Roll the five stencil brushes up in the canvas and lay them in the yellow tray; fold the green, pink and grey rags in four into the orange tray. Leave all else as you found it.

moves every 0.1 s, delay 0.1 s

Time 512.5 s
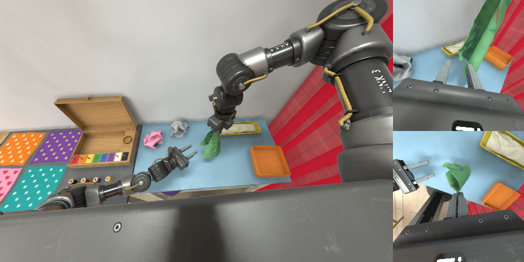C557 R528632328500600500577500563002e582537334 L499669326571528565567500426037e394634257 E495557

hold
hold
hold
hold
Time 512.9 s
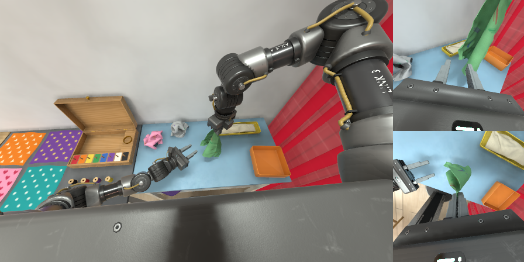C557 R528632328500600500577500563002e582537334 L499669326571528565567500426037e394634257 E495557

hold
hold
hold
hold
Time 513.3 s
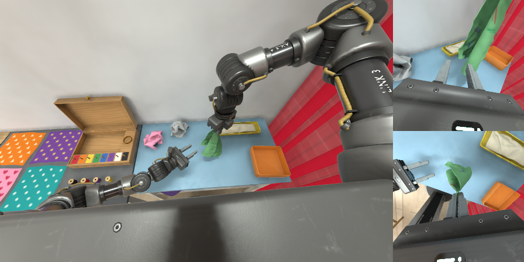C557 R528632328500600500577500563002e582537334 L499669326571528565567500426037e394634257 E495557

hold
hold
hold
hold
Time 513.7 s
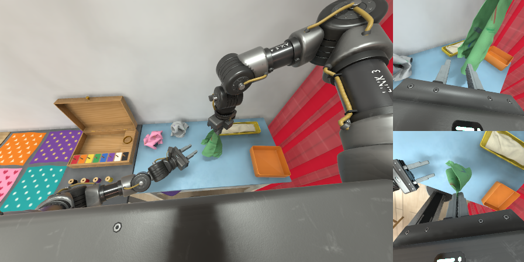C557 R528632328500600500577500563002e582537334 L499669326571528565567500426037e394634257 E495557

hold
hold
hold
hold
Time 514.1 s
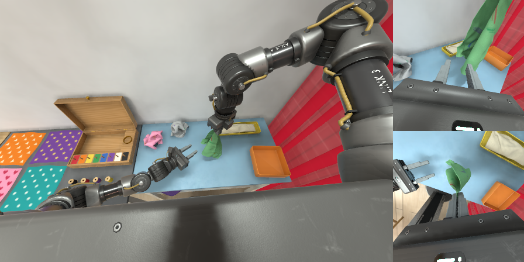C557 R528632328500600500577500563002e582537334 L499669326571528565567500426037e394634257 E495557

hold
hold
hold
hold
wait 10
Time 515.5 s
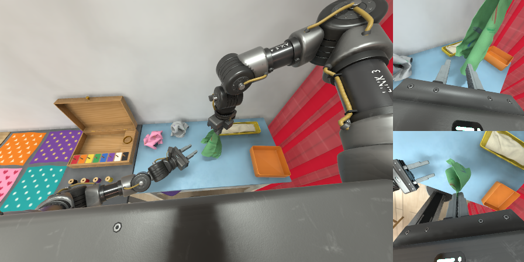C557 R528632328500600500577500563002e582537334 L499669326571528565567500426037e394634257 E495557

hold
hold
hold
hold
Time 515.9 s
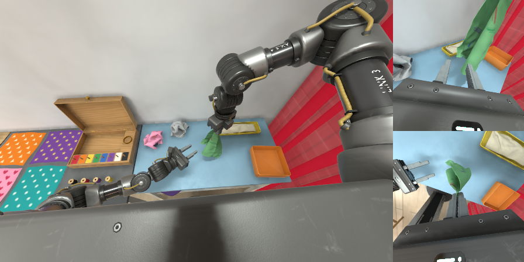C557 R528632328500600500577500563002e582537334 L499669326571528565567500426037e394634257 E495557

hold
hold
hold
hold
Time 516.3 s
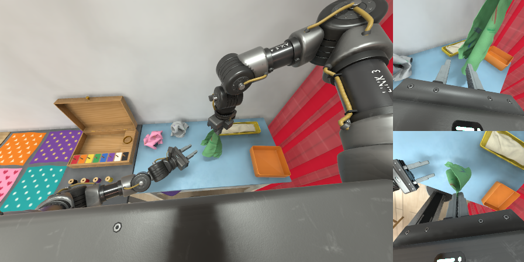C557 R528632328500600500577500563002e582537334 L499669326571528565567500426037e394634257 E495557

hold
hold
hold
hold
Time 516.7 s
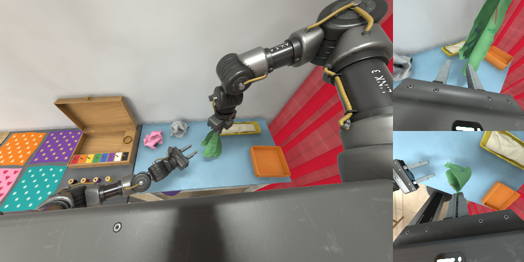C557 R528632328500600500577500563002e582537334 L499669326571528565567500426037e394634257 E495557

hold
hold
hold
hold
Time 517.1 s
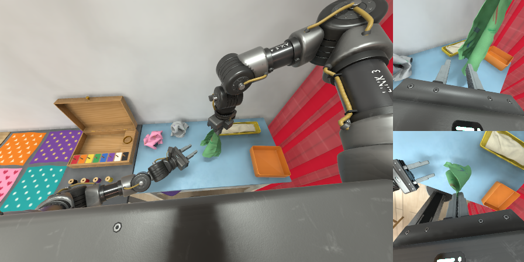C557 R528632328500600500577500563002e582537334 L499669326571528565567500426037e394634257 E495557

hold
hold
hold
hold
hold
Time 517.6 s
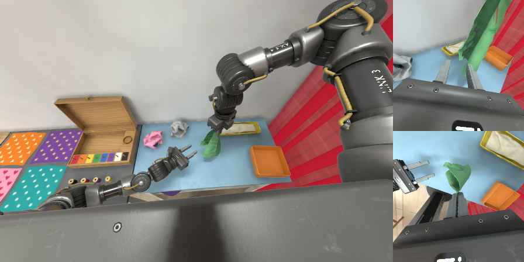C557 R528632328500600500577500563002e582537334 L499669326571528565567500426037e394634257 E495557

hold
hold
hold
hold
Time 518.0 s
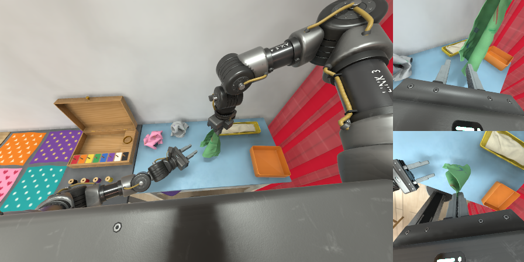C557 R528632328500600500577500563002e582537334 L499669326571528565567500426037e394634257 E495557

hold
L501500501
L502501502
L505502504
L509502506
L511503508
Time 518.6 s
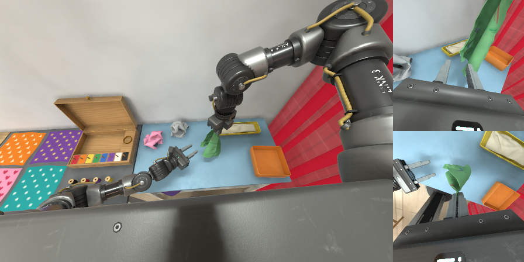C557 R528632328500600500577500563002e582537334 L500670327571528565567500426037e395635258 E495557

L513504509
L513504510
L513504511
L512504511
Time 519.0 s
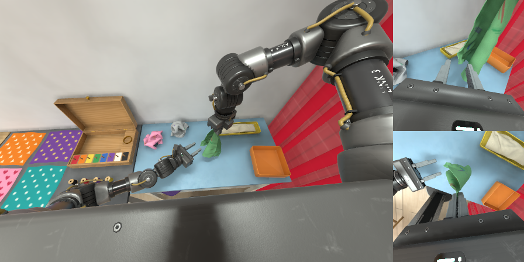C557 R528632328500600500577500563002e582537334 L505671331571528565567500426037e400636260 E495557

L512504510
L510504509
L509503508
L506502506
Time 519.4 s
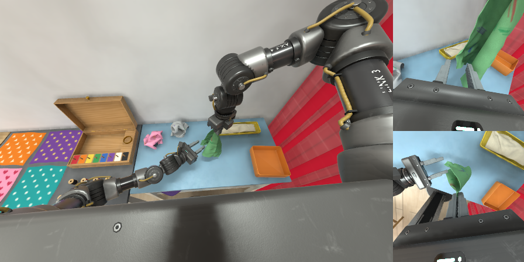C557 R528632328500600500577500563002e582537334 L510673335571528565567500426037e406637263 E495557

L503501503
L501500501
hold
L500500500500500500463
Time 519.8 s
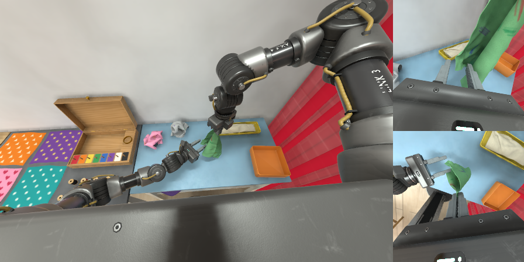C557 R528632328500600500577500563002e582537334 L512674337571528565567500426037e408638265 E495557

hold
hold
hold
hold
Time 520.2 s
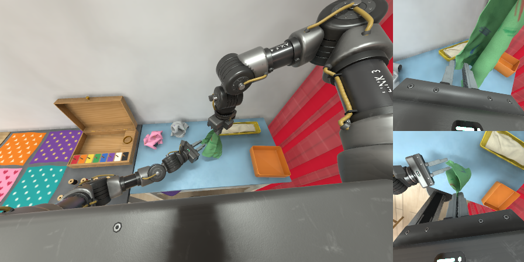C557 R528632328500600500577500563002e582537334 L512674337571528565567500426013e408638265 E495557

hold
hold
hold
hold
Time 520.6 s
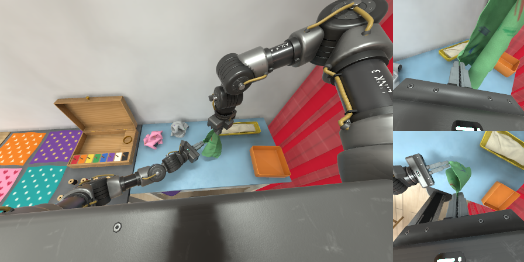C557 R528632328500600500577500563002e582537334 L512674337571528565567500426002e408638265 E495557

hold
hold
hold
hold
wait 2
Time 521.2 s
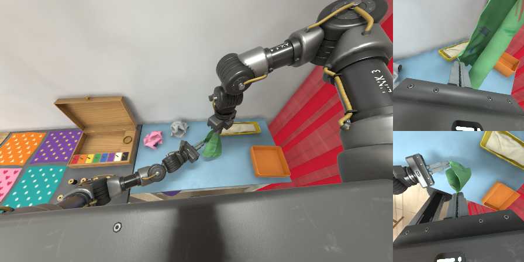C557 R528632328500600500577500563002e582537334 L512674337571528565567500426002e408638265 E495557

hold
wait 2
R500500500500499501500 L500500499
L499499499
R501501499500498501500 L497497498499502502500
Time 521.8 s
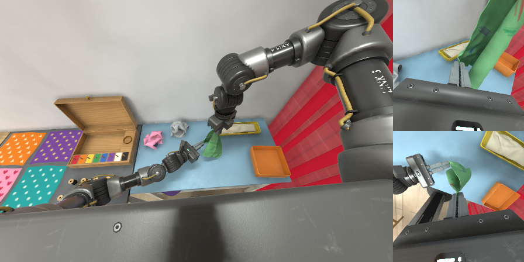C557 R528632328500600500577500564002e582537333 L512674337571528565567500426002e408638265 E495557

R501502498501496501500 L495495496498503503500
R502503498502493502500 L492494495498505504500
R503503498502490503500 L491492493497507504500
R504503497502489503500 L489490492496509506500
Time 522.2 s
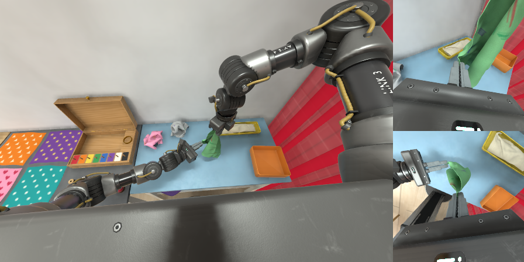C557 R528633328497600502572501570002e584538333 L509672335573533560563501423002e404636266 E495557

R504504497502488503500 L488489490496510507500
R503505497502488503500 L486488490496510507500e476476519
R503505497502488504500 L486488490496510507500
R503505496503488504500 L486488490496510507500
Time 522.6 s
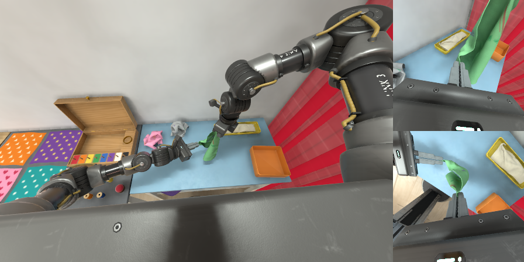C557 R530635326492600504558502581002e588540333 L504667331576543548552502415002e394627272 E495557

R504504496503487504500 L486488490495510507500
R504504497503487504500 L486488490495510507500
R504504497502488504500 L487489490496510507500
R503505496502488504500 L487489491496509507500
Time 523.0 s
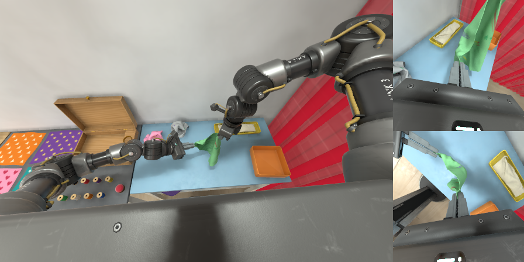C557 R531637325486599506542501591002e595543332 L498662327577553535540501408002e386617279 E495557

R503506496502487504500 L488488491496509508500
R503507496502488504500 L490488491496509509500
R503508496501488505500 L491488491497509510500
R504508496501488506500e520511492 L492488491497508510500
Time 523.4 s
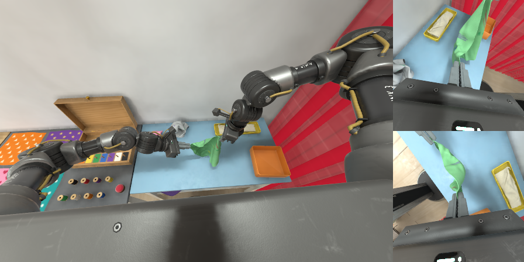C557 R532640323479598505525500597002e602548330 L493657323574564522528501404002e383607286 E495557

R504509496501488506500 L493488491498508510500
R504509496501489506500 L494488491498508511500
R503509496501489506500 L493489491497508511500
R503508496501489506500 L493489492497507510500
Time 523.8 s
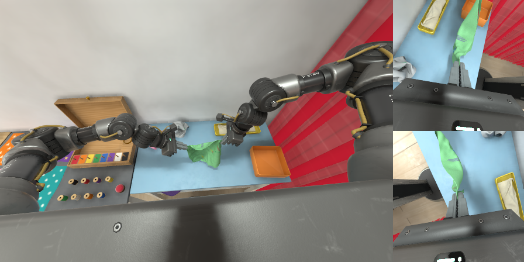C557 R534644322470595502508501600002e610553326 L490652320565575513517501402002e384598295 E495557

R503508496500490505500 L493490494498506509500
R502506497500492504500 L495492495499505507500
R501504497500494503500 L496494496499504505500
R501502498501497502500
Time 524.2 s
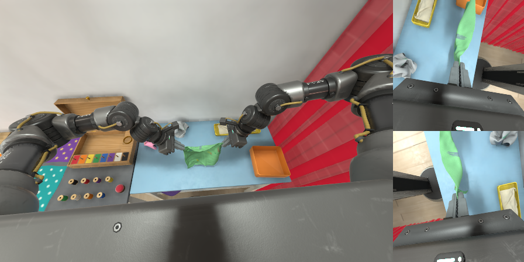C557 R535647320464593498494500600002e616558322 L487649317557582506509500400002e386590302 E495557

R500501499500498501500 L499498498499501501500
L500499499
R500500500
hold
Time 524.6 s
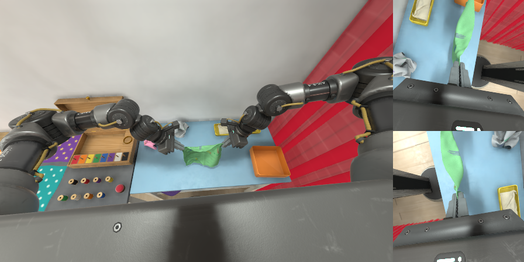C557 R535648320463593497492500600002e618560321 L486648316556583504508500400002e388588303 E495557

hold
hold
hold
hold
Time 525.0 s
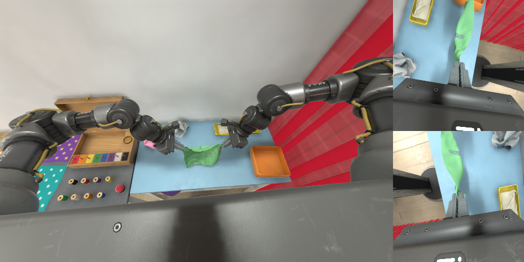C557 R535648320463593497492500600002e618560321 L487648316556583504508500400002e388588303 E495557

hold
hold
hold
hold
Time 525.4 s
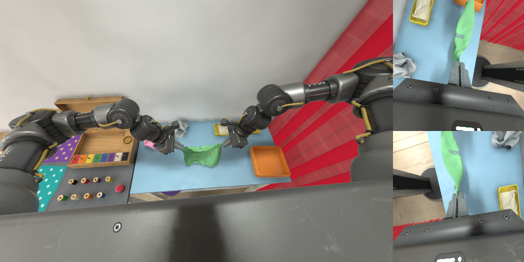C557 R535648320463593497492500600002e618560321 L487648316556583504508500400002e388588303 E495557

hold
hold
hold
hold
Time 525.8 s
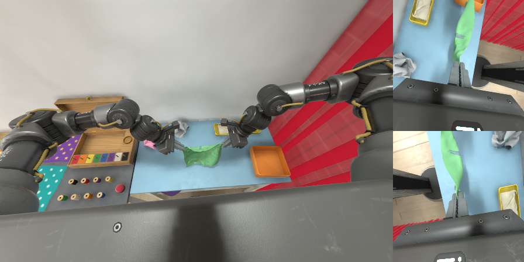C557 R535648320463593497492500600002e618560321 L487648316556583504508500400002e388588303 E495557

hold
hold
hold
hold
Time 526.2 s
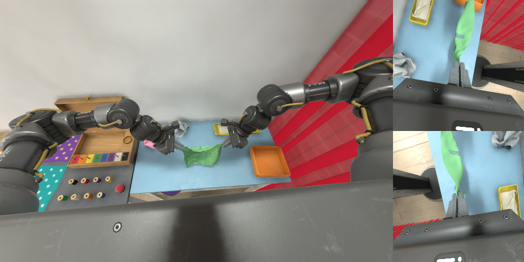C557 R535648320463593497492500600002e618560321 L487648316556583504508500400002e388588303 E495557

hold
hold
hold
hold
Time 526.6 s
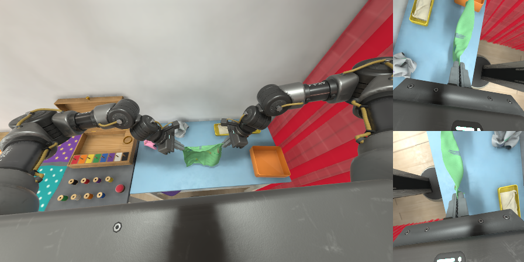C557 R535648320463593497492500600002e618560321 L487648316556583504508500400002e388588303 E495557

hold
hold
hold
hold
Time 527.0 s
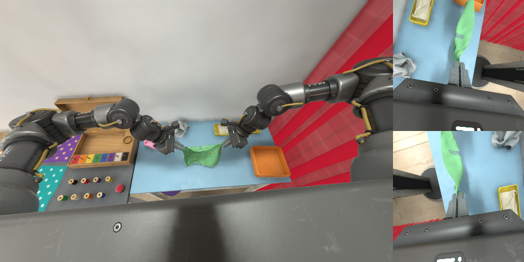C557 R535648320463593497492500600002e618560321 L487648316556583504508500400002e388588303 E495557

hold
hold
hold
hold
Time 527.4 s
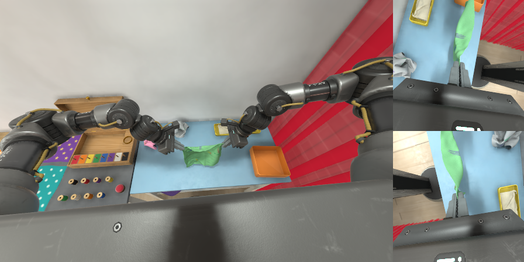C557 R535648320463593497492500600002e618560321 L487648316556583504508500400002e388588303 E495557

hold
hold
hold
hold
hold
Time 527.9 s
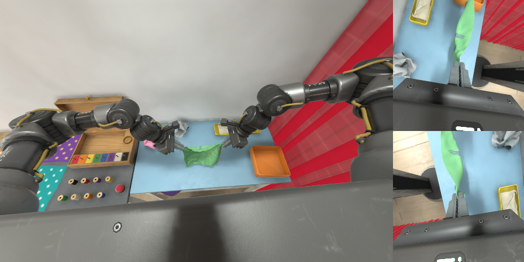C557 R535648320463593497492500600002e618560321 L487648316556583504508500400002e388588303 E495557

hold
hold
hold
hold
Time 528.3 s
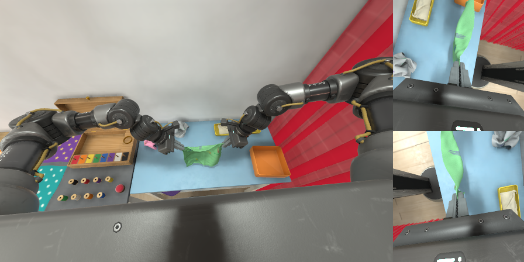C557 R535648320463593497492500600002e618560321 L487648316556583504508500400002e388588303 E495557

hold
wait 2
R500500499 L499500499
R501501498 L499501498
R502501497500500499500 L499501497
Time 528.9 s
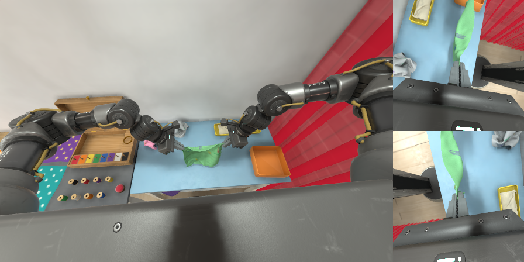C557 R535648320463593497492500600002e618560321 L486648316556583504508500400002e387588303 E495557

R503502496 L498502496500500499500
R503502496501500499500 L497502495500500498500
R504503495500500498500 L497502494
R504502495500500498500 L497503494500500499500
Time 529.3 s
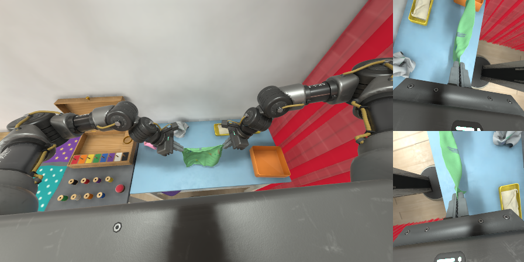C557 R536649319464593497492500600002e618560321 L486649315557582504508500400002e386589302 E495557

R503502495 L497503495500500499500
R502502496500500499500 L498502496
R502501498 L499501498501500499500
L500500499
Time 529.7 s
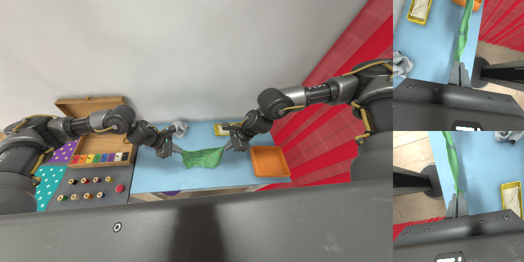C557 R538650317466594497492500600002e618560321 L484650313558581504508499400002e384590299 E495557

L500500499
hold
hold
hold
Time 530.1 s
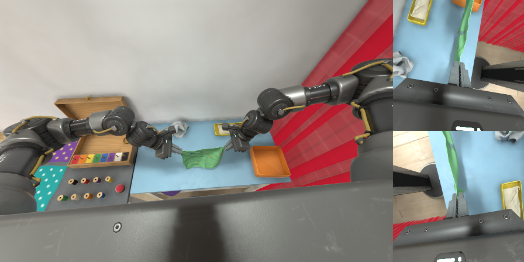C557 R538650317466594497492500600002e618560321 L484650313558581505508500400002e383591299 E495557

hold
hold
hold
hold
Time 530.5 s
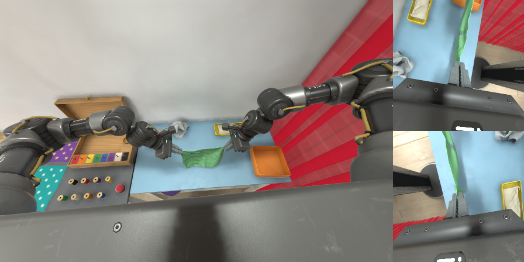C557 R538650317466594497492500600002e618560321 L484650312558581505508500400002e383591299 E495557

hold
hold
hold
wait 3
R500501500500500499500 L500500500
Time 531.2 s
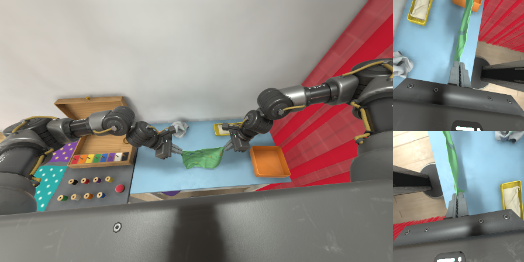C557 R538650317466594497492500600002e618560321 L484650313558581505508500400002e383591299 E495557

R500501499500500497500 L500501500500500501500
R501501500501500494500 L500502501
R501501500501499492500 L500503502499500502500
R501501500500500491500 L499504503499501502500
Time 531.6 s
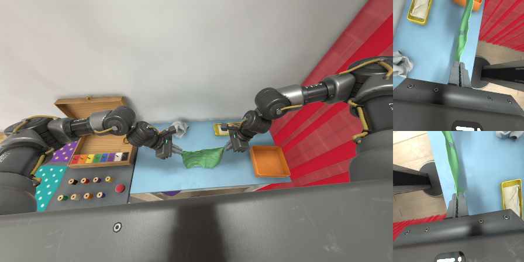C557 R538650317470595498492500600002e615560323 L484650313558582505508500400002e384591299 E495557

R501501500500500491500 L499505505e504496505
R502500500501500491500e473489513 L499506506500500501500e502498503
R502501500501500491500 L500506507
R502500500501500490500 L499505507
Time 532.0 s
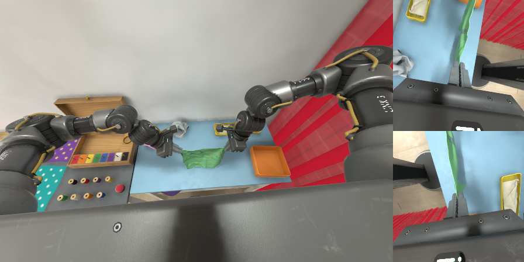C557 R539650316482598498492500600002e605556328 L484652315556583504508499400002e385590301 E495557

R501502501501500492500 L499505507
R501502503501500494500 L499506507
R501505506500500496500 L500506507
R500507508 L500506507
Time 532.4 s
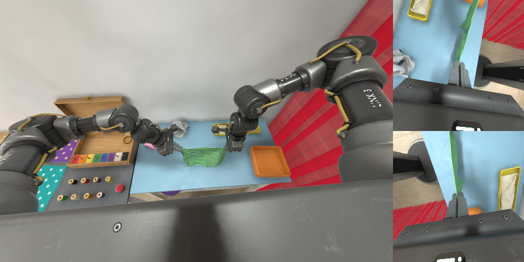C557 R540651317494600500493500600002e596553332 L484655318556583504508499400002e386591301 E495557

R500508510500499501500 L500505507
R500508510 L500505507
R499508510500500502500 L500505507
R499508510 L499506507
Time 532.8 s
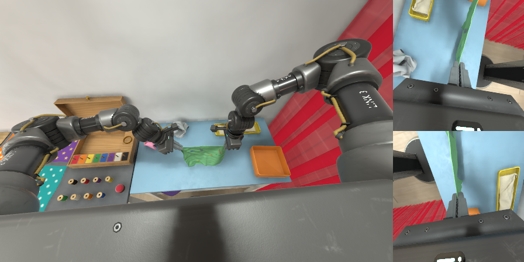C557 R539654321494600499492500600002e596556332 L484657321556583504508499400002e387592301 E495557

R499508511 L499506507
R499508511 L499506507
R499508510 L499505507
R499508510 L500504506
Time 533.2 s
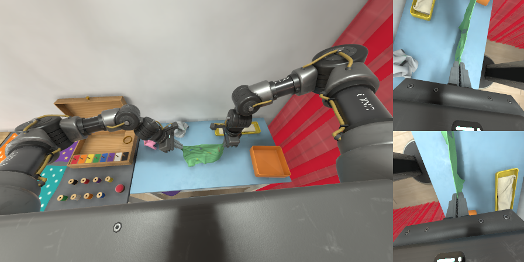C557 R539658326493600499492500600002e596558332 L483660324556583504508499400002e388593301 E495557

R499507509 L500503504
R500506508 L500502503
R500504505 L499501502
hold
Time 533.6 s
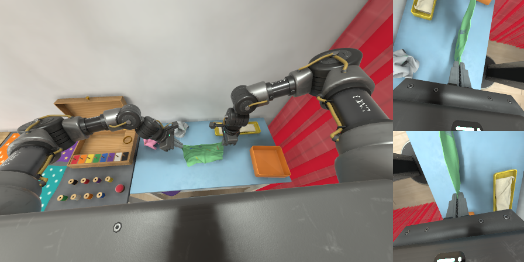C557 R539661330493600499492500600002e596560332 L483661326556583504508499400002e388593301 E495557

R499500500 L500500500
hold
R500500500 L500500500
hold
